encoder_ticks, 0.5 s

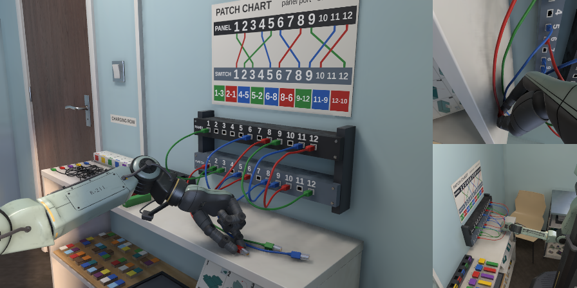R joints -75 3 96 -49 -60 -1, 380 463 16, 73 -21 -65, 33 94 7, 0, tips 17 42 149, 21 70 152, 8 53 82, -13 48 73. Torso joints 644. Base. Camera 698 -254 411, -45 87 -20, 89 45 0
1194,2085,3140,1491,1367,2035,0,17,42,149,21,70,152,8,53,82,-13,48,73,644,0,0,2048

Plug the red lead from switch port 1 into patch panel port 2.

1188,2079,3159,1495,1352,2027,0,21,59,144,24,51,145,8,53,76,-13,50,68,644,0,0,2048
